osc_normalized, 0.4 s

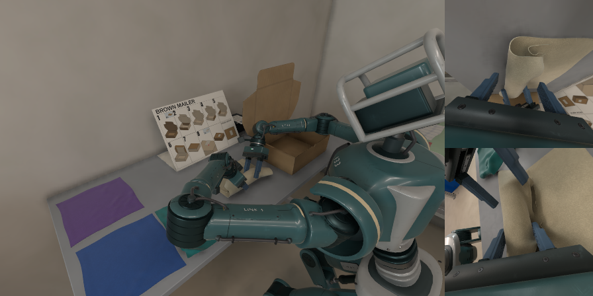R 442 43 32, -30 59 -75, 93 -1 -38, 53. L 438 125 51, 19 -59 -79, 97 0 23, 81. Base. Camera -53 629 624, 65 -56 -52, -66 -75 -2

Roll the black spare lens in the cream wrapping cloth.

[0.019, -0.002, 0.002, 0.004, 0.326, 0.000, 0.10, 0.021, -0.049, -0.074, 0.002, -0.324, -0.001, -0.34, 0.000, 0.000, 0.000]
